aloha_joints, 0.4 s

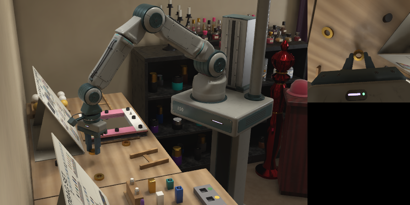R joints 11 50 -1 91 1 39 -22, 614 -117 53, 1 0 -100, 15 -99 0, 32. Torso joints 559. Base. Camera 1374 959 760, -66 -65 -37, -70 71 0
[0.198, 0.873, -0.016, 1.585, 0.025, 0.679, -0.382, 0.29, 0.559, 0.000, 0.000, 0.000]

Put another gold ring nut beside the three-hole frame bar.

[0.509, 0.793, 0.111, 1.696, -0.126, 0.664, -1.047, 0.00, 0.559, 0.000, 0.000, 0.000]
